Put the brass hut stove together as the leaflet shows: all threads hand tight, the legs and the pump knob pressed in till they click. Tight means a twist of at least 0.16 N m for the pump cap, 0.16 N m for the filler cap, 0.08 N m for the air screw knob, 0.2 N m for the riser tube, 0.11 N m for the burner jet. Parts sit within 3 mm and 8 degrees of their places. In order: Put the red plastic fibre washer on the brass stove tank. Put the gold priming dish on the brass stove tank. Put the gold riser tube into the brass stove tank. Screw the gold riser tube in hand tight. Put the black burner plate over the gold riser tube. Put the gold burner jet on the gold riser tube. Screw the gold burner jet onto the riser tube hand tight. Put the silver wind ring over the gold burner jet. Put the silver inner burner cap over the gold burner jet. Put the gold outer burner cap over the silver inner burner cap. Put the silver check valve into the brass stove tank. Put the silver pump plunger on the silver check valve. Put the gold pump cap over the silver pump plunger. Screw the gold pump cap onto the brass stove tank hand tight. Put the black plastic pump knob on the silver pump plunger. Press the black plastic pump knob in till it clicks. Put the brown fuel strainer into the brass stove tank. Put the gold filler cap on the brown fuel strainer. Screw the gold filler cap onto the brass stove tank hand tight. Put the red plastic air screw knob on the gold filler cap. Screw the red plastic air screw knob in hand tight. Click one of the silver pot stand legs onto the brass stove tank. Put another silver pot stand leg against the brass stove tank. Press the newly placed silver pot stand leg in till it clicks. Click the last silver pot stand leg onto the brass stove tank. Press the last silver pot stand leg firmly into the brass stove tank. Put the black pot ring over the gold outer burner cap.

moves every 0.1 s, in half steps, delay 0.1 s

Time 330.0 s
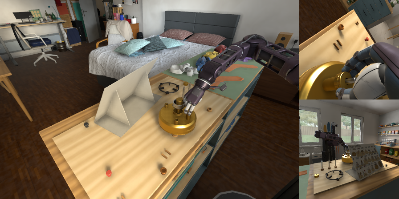C535 R546607380484598514435500424023t512522604i520557605m505557605r492534548l482534544e620548427

Rt501505499i499497499m500497499
R501500498t500499500i500501500m500501500
Rt500497500i500503500m500503500
Rt500497500i500504500m500504500
hold
Rt500498500r500500502l500500501
Rr500500503l500499503
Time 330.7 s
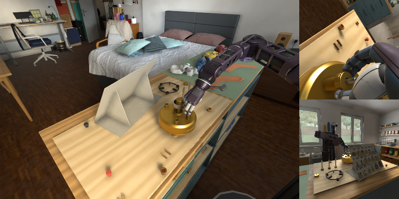C535 R546607380484598514435500424031t512518604i520561605m505561605r492535548l482534543e621548427

Rt501499500r500499503l500499502
R501498498503480505500r500499505l500499504
R504500499507454512500
R504500501509442516500l500500503e507514504
R504500499509440516500r500500502
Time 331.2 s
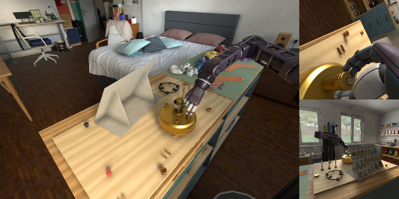C535 R546607380478597513448500415032t513517604i520562605m505562605r492533553l482533548e621550427

R501500498506458513500l500500501
R501500498502482506500
hold
hold
Rt500503500i500497500m500497500
Rt500505500i500495500m500495500
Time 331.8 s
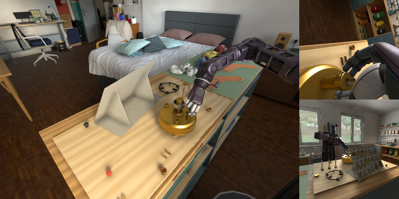C535 R546607380467594508476500403032t513517604i520562605m505562605r492533555l482533549e622552428

hold
Rt500504500i500495500m500499500
Rt500504499i499498500m500498499
Rt502520494i498491497m499490496r499501498l501500499
Rt504533486i497484495m499483493r500500497l501500498
Rt505538481i498481492m499481491
Rt504536482i498481493r500500498l500500498
